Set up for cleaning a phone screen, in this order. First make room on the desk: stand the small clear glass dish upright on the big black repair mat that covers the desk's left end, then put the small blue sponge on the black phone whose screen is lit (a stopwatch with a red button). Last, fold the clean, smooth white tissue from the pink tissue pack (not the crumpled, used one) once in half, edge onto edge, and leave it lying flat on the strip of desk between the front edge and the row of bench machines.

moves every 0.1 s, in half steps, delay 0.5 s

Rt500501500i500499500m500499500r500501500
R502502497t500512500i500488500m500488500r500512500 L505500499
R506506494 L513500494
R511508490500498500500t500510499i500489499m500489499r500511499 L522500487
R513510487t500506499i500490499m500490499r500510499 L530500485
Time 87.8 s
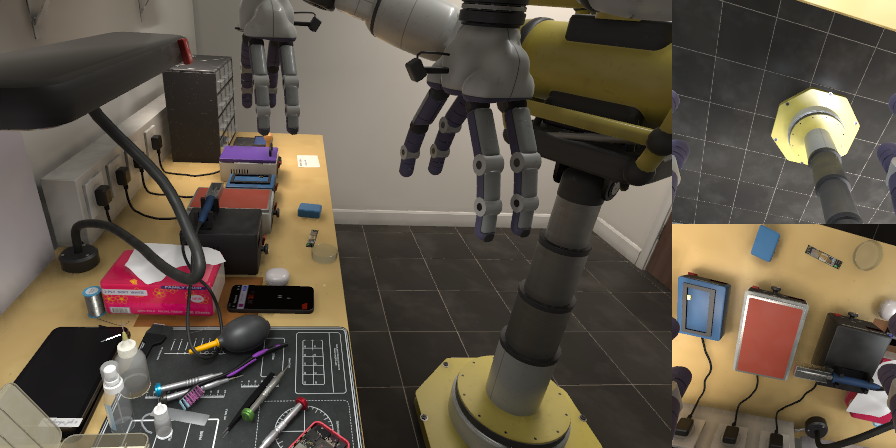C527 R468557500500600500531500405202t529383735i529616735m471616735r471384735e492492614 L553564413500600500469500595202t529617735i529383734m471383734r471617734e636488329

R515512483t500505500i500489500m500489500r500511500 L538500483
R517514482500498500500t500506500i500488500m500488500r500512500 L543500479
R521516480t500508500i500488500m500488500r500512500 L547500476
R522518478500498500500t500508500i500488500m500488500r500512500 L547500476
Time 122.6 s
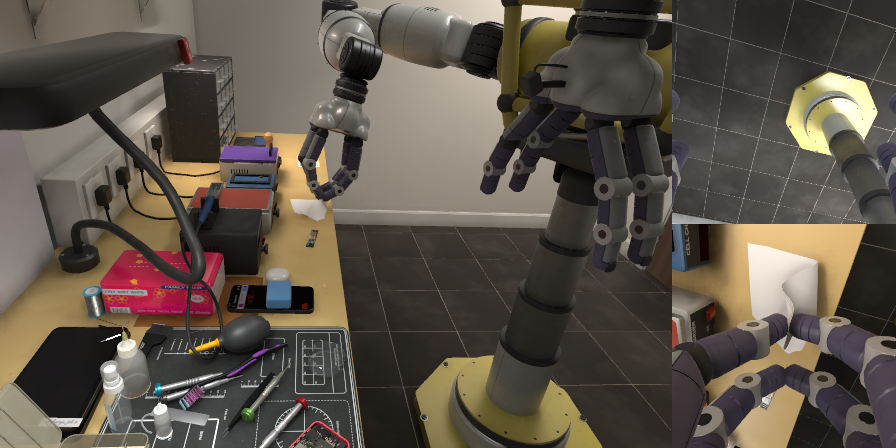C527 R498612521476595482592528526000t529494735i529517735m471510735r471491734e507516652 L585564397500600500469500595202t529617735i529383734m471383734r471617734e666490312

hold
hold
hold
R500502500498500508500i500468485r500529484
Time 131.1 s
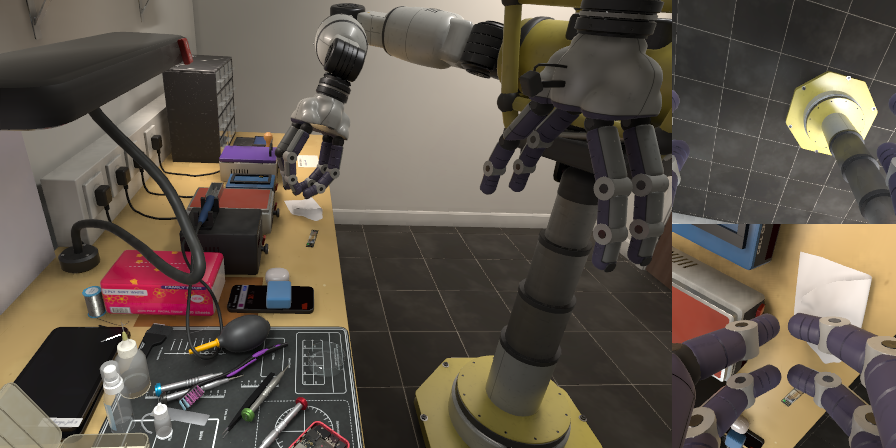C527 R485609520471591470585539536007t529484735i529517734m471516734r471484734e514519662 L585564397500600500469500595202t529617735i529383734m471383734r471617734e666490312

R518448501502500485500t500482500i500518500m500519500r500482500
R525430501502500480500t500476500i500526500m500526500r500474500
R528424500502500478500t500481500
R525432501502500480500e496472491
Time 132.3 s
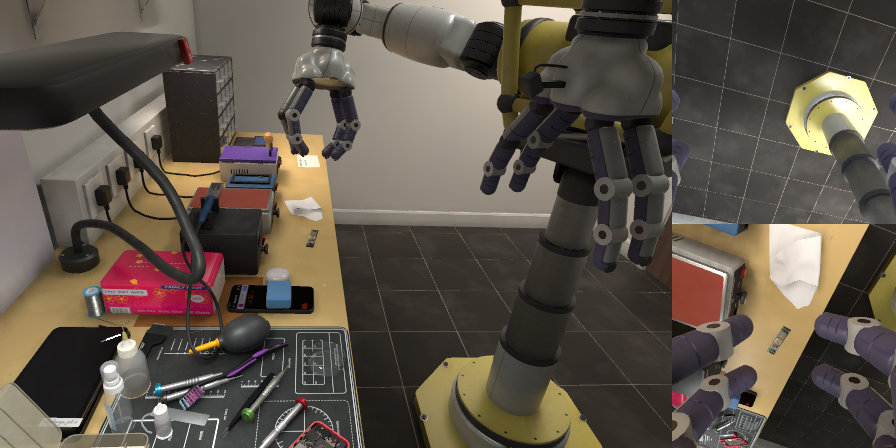C527 R495584520492595471591518536060t529458735i529543734m471543734r471457734e515512662 L585564397500600500469500595202t529617735i529383734m471383734r471617734e666491312

hold
hold
hold
hold
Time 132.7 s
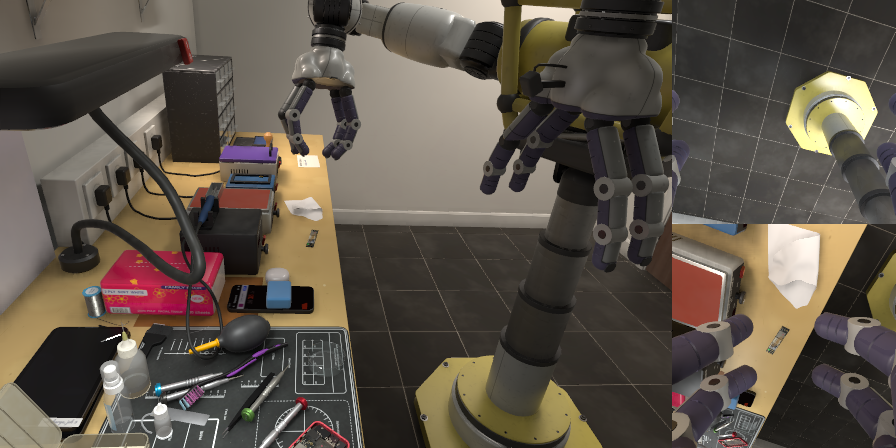C527 R495584520493595471591518536060t529458735i529543734m471543734r471457734e515512661 L585564397500600500469500595202t529617735i529383734m471383734r471617734e666491312

hold
hold
hold
hold
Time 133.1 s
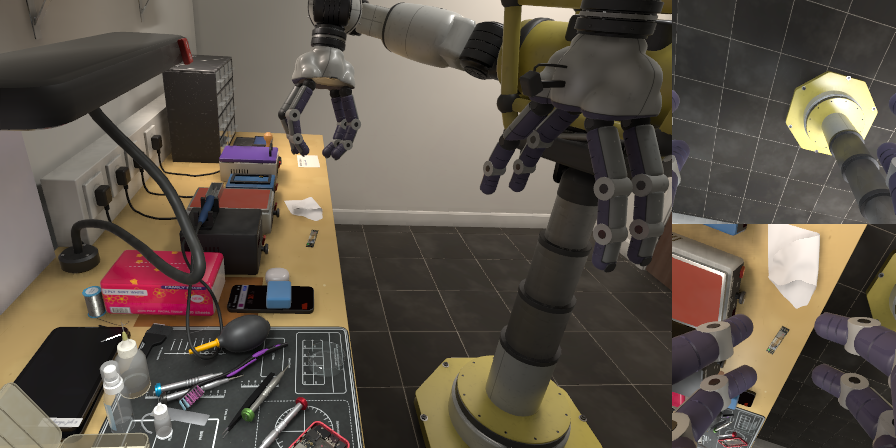C527 R495584520493595471591518536060t529458735i529543734m471543734r471457734e515512661 L585564397500600500469500595202t529617735i529383734m471383734r471617734e666491312

hold
hold
hold
hold
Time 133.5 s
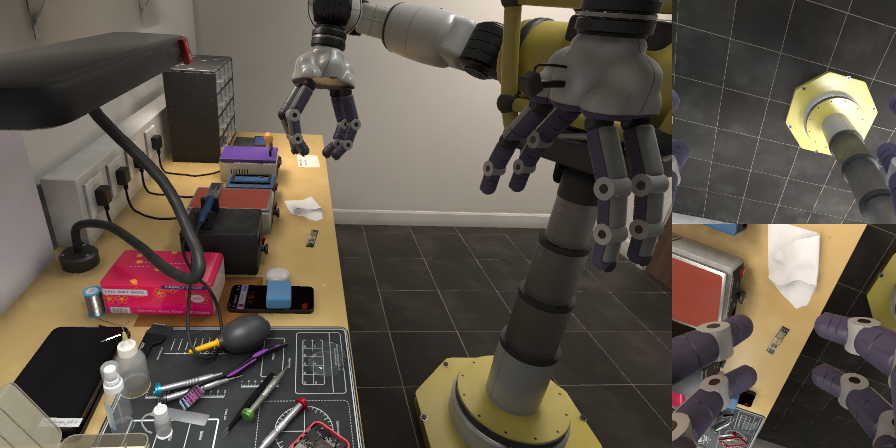C527 R495584520493595471591518536060t529458735i529543734m471543734r471457734e515512661 L585564397500600500469500595202t529617735i529383734m471383734r471617734e666491312

done
